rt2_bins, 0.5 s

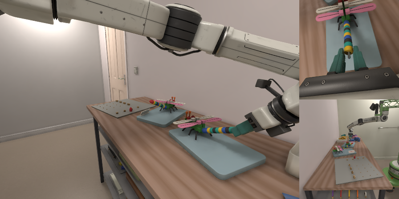R 906 32 124, -7 71 -70, 100 10 0, 24. Base. Camera 518 -273 325, 27 94 -23, 96 -28 -1

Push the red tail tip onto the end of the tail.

0 127 127 140 127 128 127 164 128 128 128
